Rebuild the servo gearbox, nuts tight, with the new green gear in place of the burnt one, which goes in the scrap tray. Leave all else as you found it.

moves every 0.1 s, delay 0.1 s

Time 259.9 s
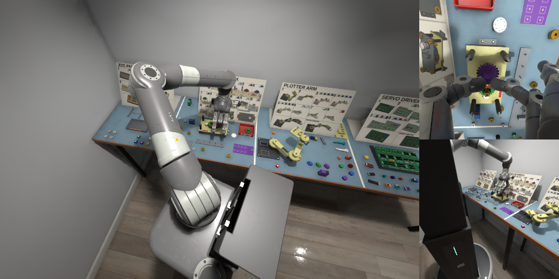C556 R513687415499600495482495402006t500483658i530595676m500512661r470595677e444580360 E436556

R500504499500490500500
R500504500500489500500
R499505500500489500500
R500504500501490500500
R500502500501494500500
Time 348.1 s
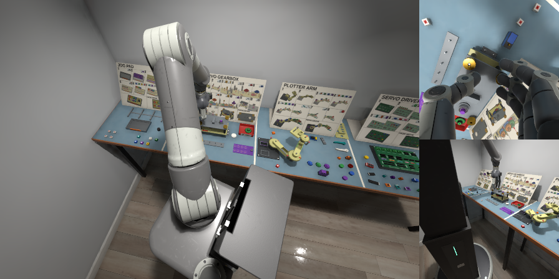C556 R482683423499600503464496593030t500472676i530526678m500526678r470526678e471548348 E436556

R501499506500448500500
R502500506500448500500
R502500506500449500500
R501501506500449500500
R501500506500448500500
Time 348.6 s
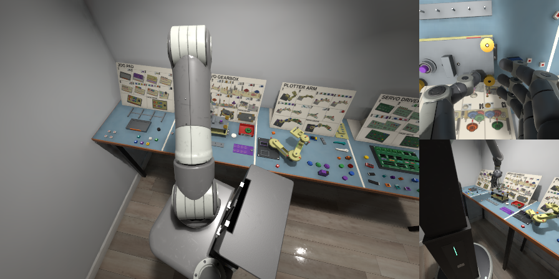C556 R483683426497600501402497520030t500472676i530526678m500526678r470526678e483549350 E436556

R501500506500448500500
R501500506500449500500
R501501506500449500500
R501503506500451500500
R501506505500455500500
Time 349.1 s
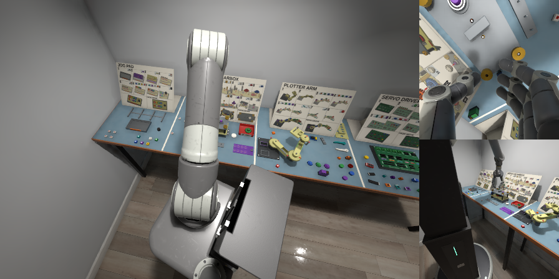C556 R483684430498600498430497428030t500472676i530526678m500526678r470526678e493553353 E436556

R501509502500472500500
R500510501500490500500t500503500i500497500m500497500r500497500
R500508500t500505500i500495500m500495500r500495500
Rm500495500
Rt500505500i500495500m500495500r500495500
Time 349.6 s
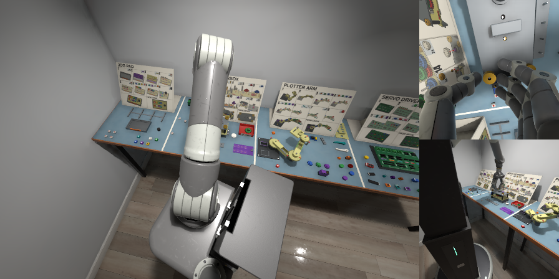C556 R484688431499600497460496409025t500475676i530523678m500523678r470523678e497557356 E436556

Rt500505500i500495500m500500499r500495500
Rt500501500i500499500m500499500r500499500
R500500500t500503499i500500499m500497499
Rt500506498i500499499m500494499r500499499
Rt500509497i500497499m500492498r500497499
Rm500493498
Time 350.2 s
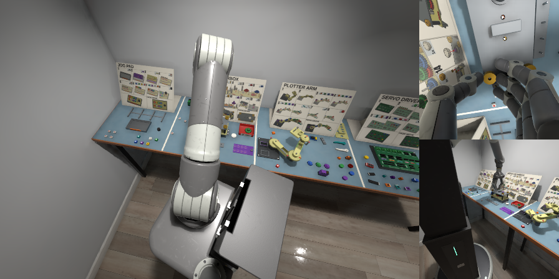C556 R484688431499600497459497409021t500478676i530519677m500522678r470519678e497557356 E436556

Rt500509497i500496499m500492498r500496499
Rm500491498
Rt500509497
R500500499500503500500
R500500499500520500500
R500500499500541500500
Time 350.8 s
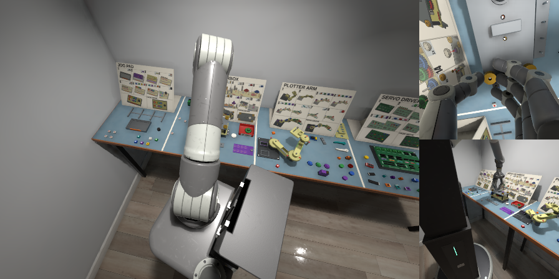C556 R484688431499600497457497410020t500479676i530515676m500522679r470515677e497557356 E436556

R500500499500551500500
R500500499500553500500
R500500498500552500500
R499500498500552500500e478495497
R499500499500552500500
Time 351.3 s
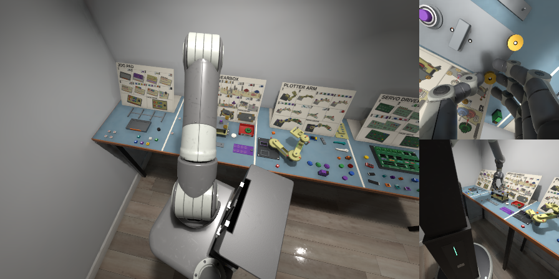C556 R484688430496600499402496478020t500479676i530515676m500523679r470515677e490555355 E436556

R499500499500552499500
R499500499500552499500
R499500499500552500500
R499500499500553500500
R499500500500553500500i500499500m500489497r500499500
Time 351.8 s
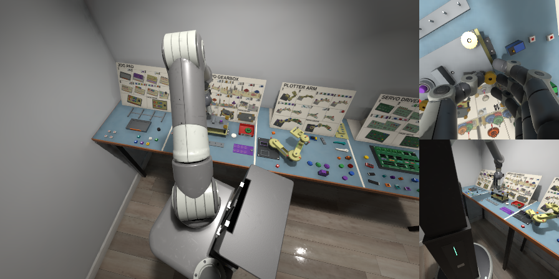C556 R484688430497600502430496571020t500480676i530515676m500523679r470515677e478554354 E436556

R499500500500552499500
R499500500500552499500
R499500500500552500500
R499500500500552500500
R499500500500552500500
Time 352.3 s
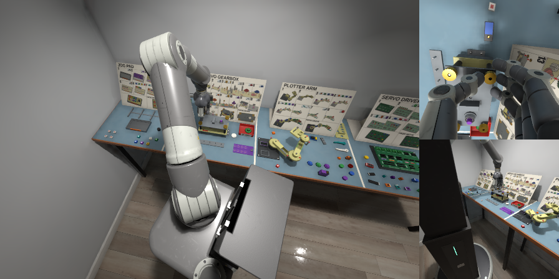C556 R483688430501600503524497597020t500480676i530514676m500523679r470514676e464556353 E436556

R499500500500552500500
R500500501500552500500
R500500501500550500500t500507498m500491497
R500499501500532499500t500503499m500497499
R500500500500511499500t500499500i500501500m500501500r500501500
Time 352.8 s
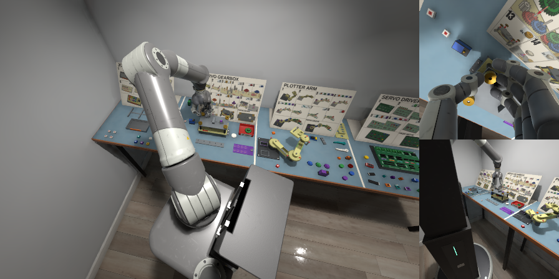C556 R483688430503600501594497533020t500480676i530514676m500523679r470514676e450563353 E436556

Rt500498500i500502500m500502500r500502500
Rt500497500i500504500m500503500r500504500
Rt500496500i500505500m500504500r500505500
Rt500495500i500508501m500502500r500508501
Ri500507501m500500499r500507501
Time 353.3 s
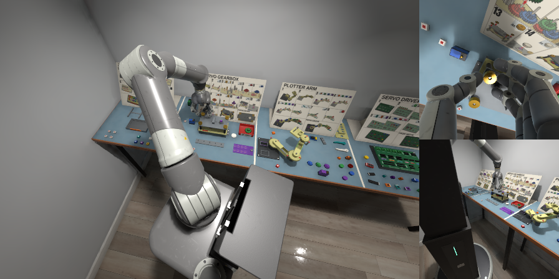C556 R483688430504600501597496523027t500476676i530517676m500526679r470517676e449564353 E436556

Ri500506501m500498499
Rr500503501
R500500500500498500500i500502501
R501500500500480500500
R502500499500459500500
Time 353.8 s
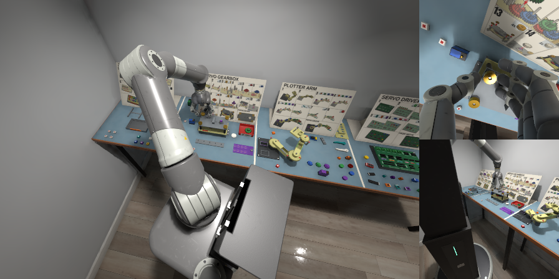C556 R483688430504600501597496525030t500472676i530524677m500526678r470524678e449564353 E436556

R503499499500449500500r500501500
R501499500500447500500
R500499500500448500500
R500499500500448500500
R501500500500448500500
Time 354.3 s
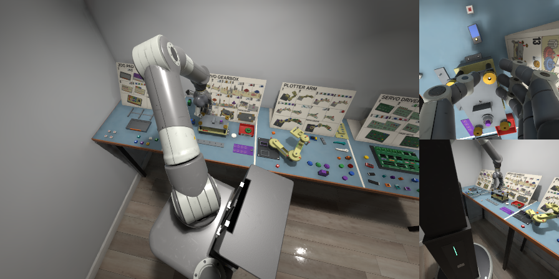C556 R483688430502600504539496592031t500472676i530525678m500526678r470525678e462557353 E436556

R501500500499448500500
R501500500499448500500
R500499500500448500500
R500499500500448500500
R500500500500448500500
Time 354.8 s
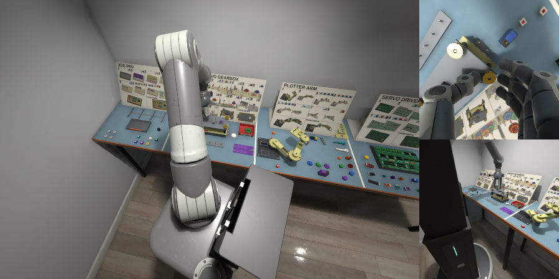C556 R484688430499600503443497582031t500472676i530525678m500526678r470525678e475554354 E436556

R500500501500448501500
R501500501500448500500
R501500500500448500500e516503502
R499500499499447500500
R499500500500448500500
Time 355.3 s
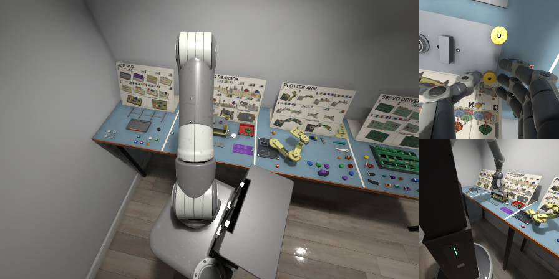C556 R484688430497600500400497495031t500472676i530525678m500526678r470525678e487554355 E436556

R500500501500448500500t500504500i500497500m500496500r500497500
R501500501500448500500t500506500i500495500m500494500r500495500
R500500501500451500500i500495500m500494500
R500500501500468500500t500506500i500495500m500494500r500495500
R500500501500489500500t500505500i500495500m500499499r500495500
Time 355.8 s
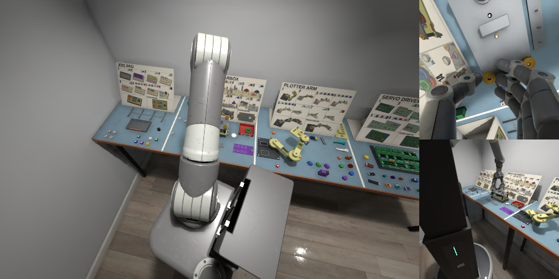C556 R484688431498600497450497413022t500476676i530521678m500522679r470522678e496557356 E436556

R500500500t500503499i500499500m500496499r500499500
Rt500506497i500499499m500494497r500499499
R500500499500503500500t500509496i500498498m500491497r500498498
R500500499500520500500
R501499499500541500500t500509497i500497499m500491497r500497499
